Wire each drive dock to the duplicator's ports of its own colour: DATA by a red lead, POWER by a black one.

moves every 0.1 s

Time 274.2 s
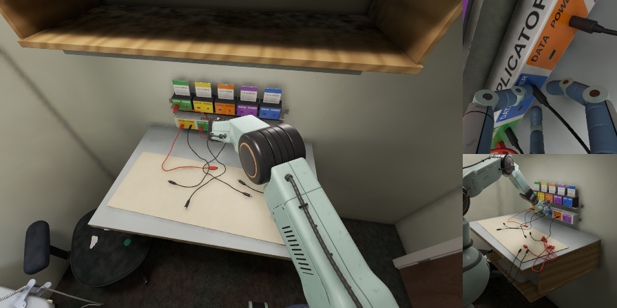C550 R495662421515569571487572432028t500481645i522505642m477507643e516572311 E508550

R501496501i494504505m506503503
R500494496t500507497i492501499m509500498
R498491486t500518491i477488487m524488487
R496487478t500526483i469483476m531482476
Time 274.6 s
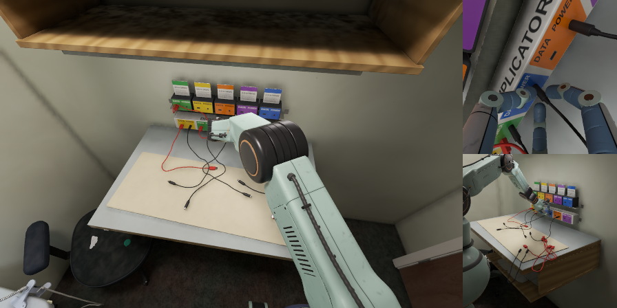C550 R494660419515569571487572432008t500490642i512506642m489506642e516568309 E508550

R494484469t500516490i480489486m521488485
R493486461t500486506i510506508m489506508
R493490456t500485507i511507509
R493493457i510506507
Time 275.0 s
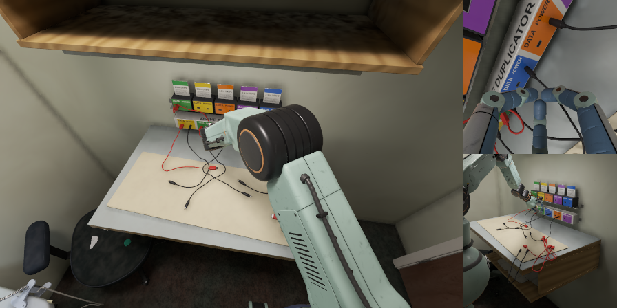C550 R491654403515569571487573433012t500485645i512507644m488507644e515554302 E508550

R495496472t500495502
Rt500499500
Rt500501500
hold
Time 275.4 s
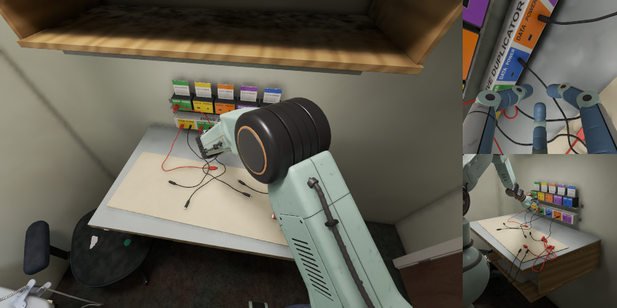C550 R490653396515569571487572432023t500480647i517510646m484510646e514549298 E508550

R502501498
R509502486
R518504474
R525506464
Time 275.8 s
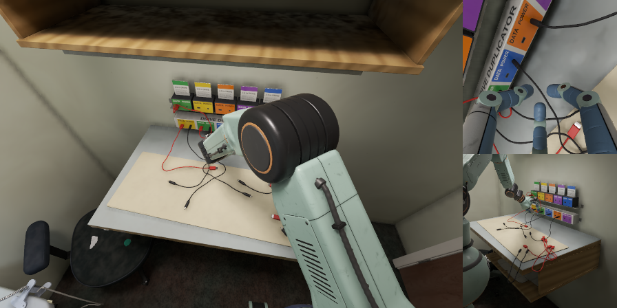C550 R494654390515569571487572432022t500481647i517510646m484510646e516546297 E508550

R528507460
R526506462500502502500
R522505468499505503500
R513504481499510505500
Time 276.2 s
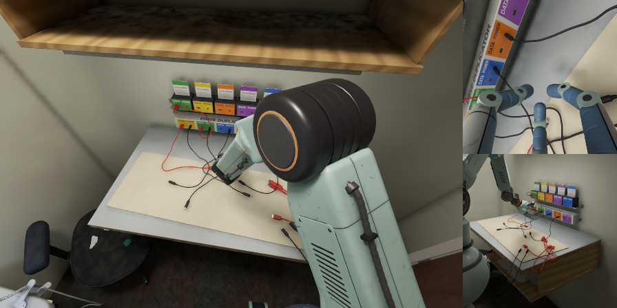C550 R505656374516569570483572433022t500481647i517510646m484510646e520539292 E508550

R505502493499515508500
R501501498499517509500
R501500498499517509500
R502501497499517509500
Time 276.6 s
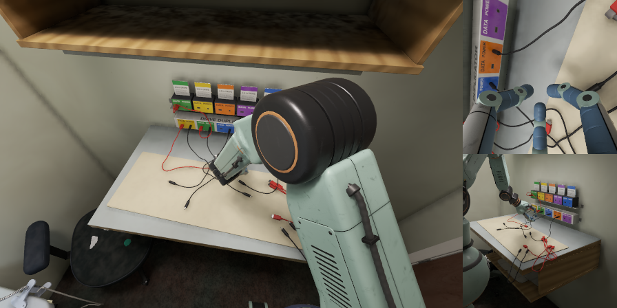C550 R506657371522572565459568439022t500481647i517510646m484510646e519539291 E508550

R502500498500517509500
R502500498500516509500
R501501498499516509500
R501501498499517509500
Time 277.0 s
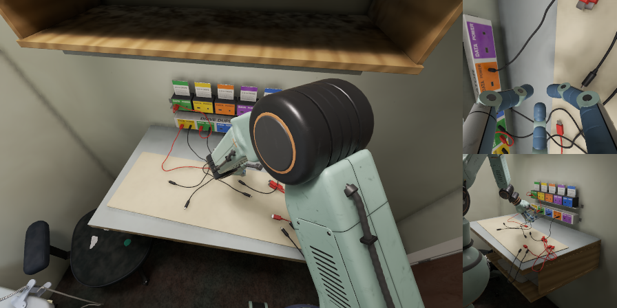C550 R507657370528576559436560452022t500481647i517510647m484510646e518539292 E508550

R502501498499516509500
R502500498499516509500
R502500498499517509500
R502500498499517509500
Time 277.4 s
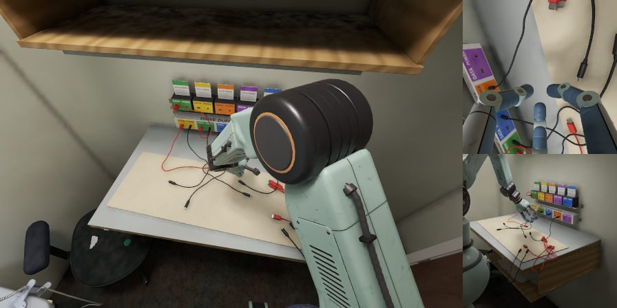C550 R508657369530580551420551468022t500481647i517510647m484510646e518539292 E508550

R502501498499516509500
R502500499500516509500
R502501498499517509500
R502501498499517509500
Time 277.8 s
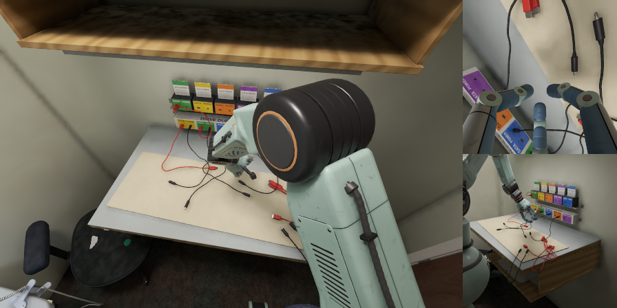C550 R509658368531585543409539489022t500481647i517510647m484510646e520539293 E508550

R502501498499516509500
R502500498499516509500
R502500499499516509500
R502501499498517509500
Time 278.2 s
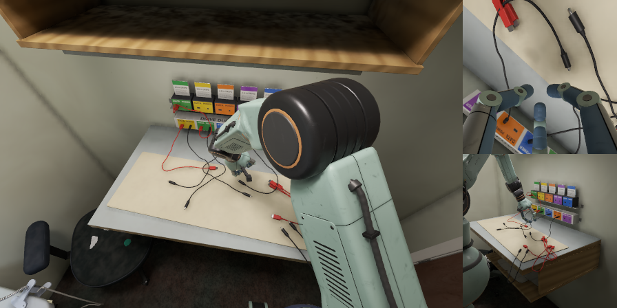C550 R510658367528590533404525515022t500481647i517510647m484510646e521539293 E508550

R502501498498517509500
R502501498498516509500
R503501498498516509500
R503501498498517509500
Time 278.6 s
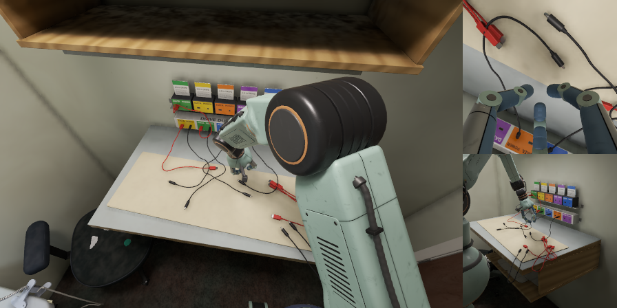C550 R510659366524594525407514535022t500481647i517510647m484510646e524540295 E508550

R502500499498517509500
R502501499498517509500
R503501498497516508500
R503501498497516508500
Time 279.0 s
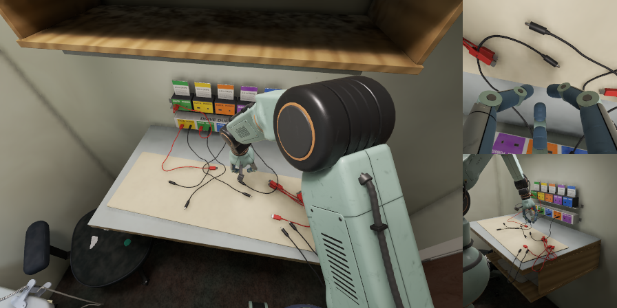C550 R511659365516597516420503560022t500481647i517510647m484510646e527540296 E508550

R502501498497517509500
R502502498497516509500
R503502498497516509500
R503501498497517508500
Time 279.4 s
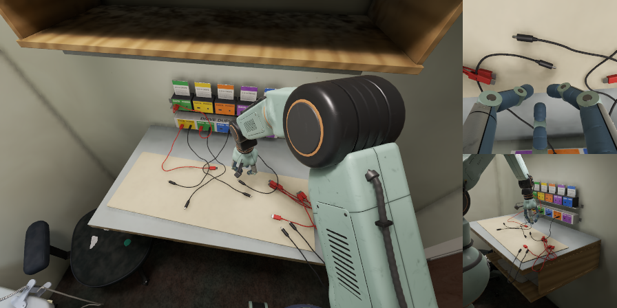C550 R512660364506599509437496578022t500481647i517510647m484510646e530540297 E508550

R502501498497517508500
R502501498496516509500
R502502498496516509500
R503502499496516508500
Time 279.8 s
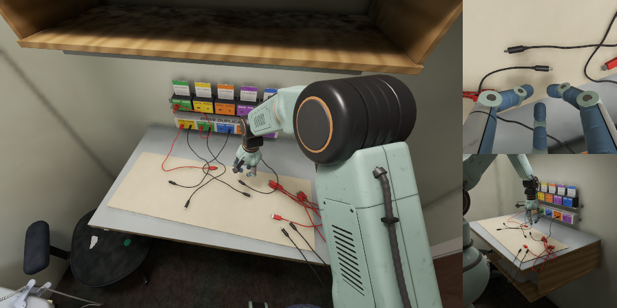C550 R512660363495600504460494591022t500481647i517510647m484510646e534540298 E508550

R503502498496516508500
R502501498496517508500
R502501498496516508500
R503502498495516508500
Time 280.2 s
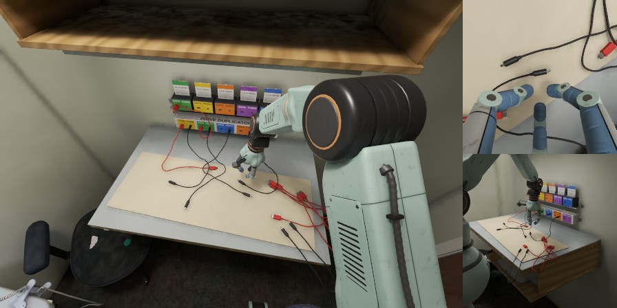C550 R513661362484599501484497599022t500481647i517510647m484510646e538541299 E508550

R502502498495517508500
R502502498495516508500
R502502498495516508500
R503502498495516508500
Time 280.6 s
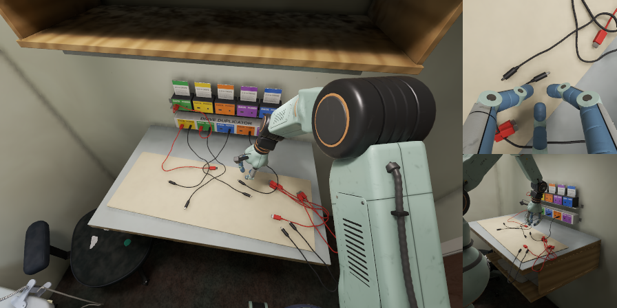C550 R513662361472596499509504600022t500481647i517510647m484510646e541541300 E508550

R502502498495516508500
R502502498495516508500
R502502498495516508500
R502502498494517508500
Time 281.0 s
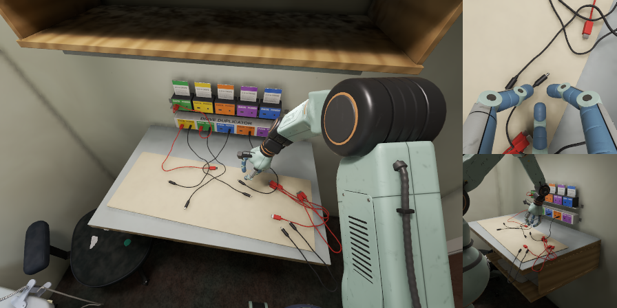C550 R514662360460592500532514594022t500481647i517510647m484510646e545542301 E508550

R502502498494517508500
R502502497494516508500
R502502498494516508500
R502503498494516507500
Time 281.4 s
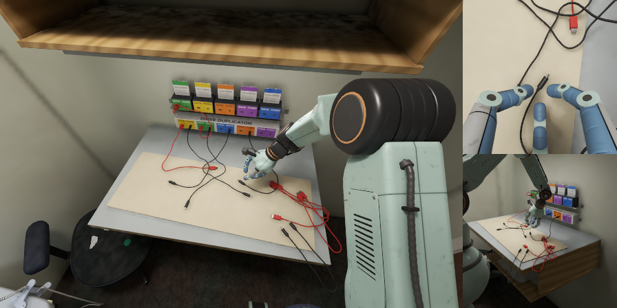C550 R514663360450586503552527581022t500481647i517510647m484510646e549543302 E508550

R502503498494516507500
R502502497494516508500
R502502497494516508500
R502502498493516507500
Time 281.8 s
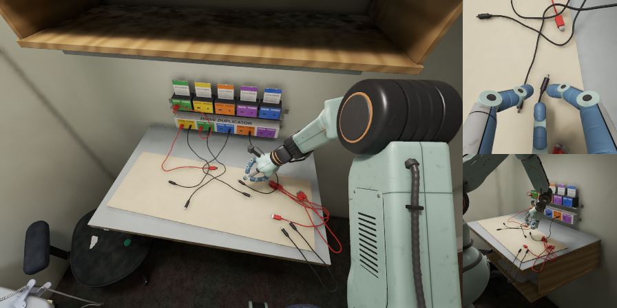C550 R515664359442581509565540564022t500481647i517510647m484510646e552543302 E508550

R501503498493516507500
R501503498493516507500
R502502497493516507500
R502502498494516507500
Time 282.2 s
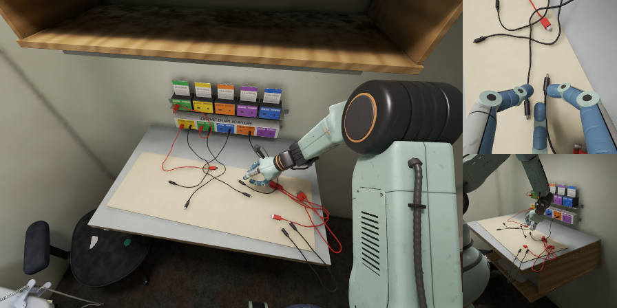C550 R516665358436576515574553542022t500481647i517510647m484510646e554544302 E508550

R501502498494516507500
R501503498493516507500
R501503497493516507500
R501503497493516507500
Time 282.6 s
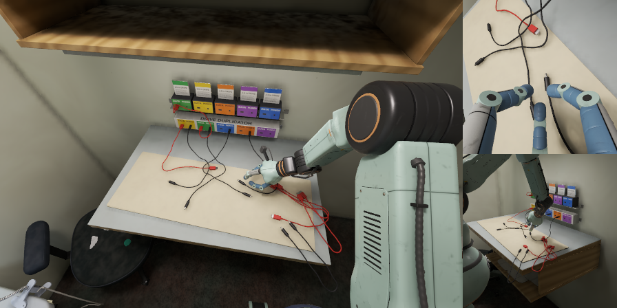C550 R516666357433571524575564517022t500481647i517510647m484510646e556544303 E508550

R501502498493516507500
R501503498493516507500
R501503497493516506500
R501503497493516506500
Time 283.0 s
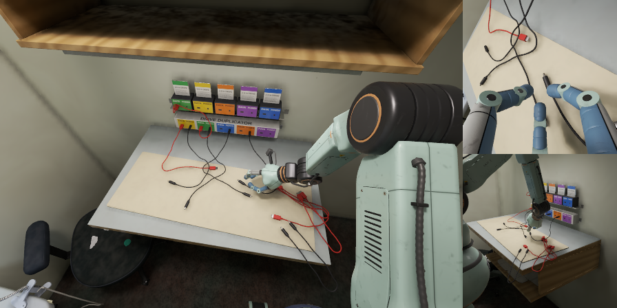C550 R517667357433567533569572492022t500481647i517510647m484510646e556545303 E508550

R501502497493516506500
R501503498493517506500
R501503497494516506500
R502507495495513505500
